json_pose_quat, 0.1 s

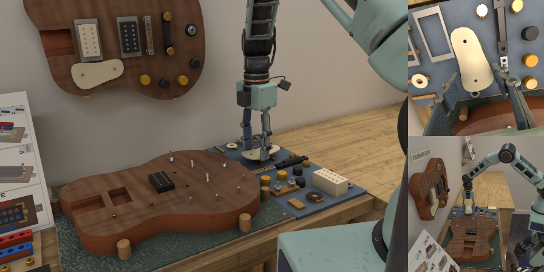R 584 50 54, 0 0 -100, -92 -40 0, 60. Base. Camera -209 281 412, 93 -11 -36, -13 -99 -5
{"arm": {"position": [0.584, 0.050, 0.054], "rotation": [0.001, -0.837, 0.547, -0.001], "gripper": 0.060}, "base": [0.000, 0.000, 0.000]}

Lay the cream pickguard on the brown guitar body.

{"arm": {"position": [0.570, 0.069, 0.090], "rotation": [0.000, -0.837, 0.547, -0.001], "gripper": 0.054}}
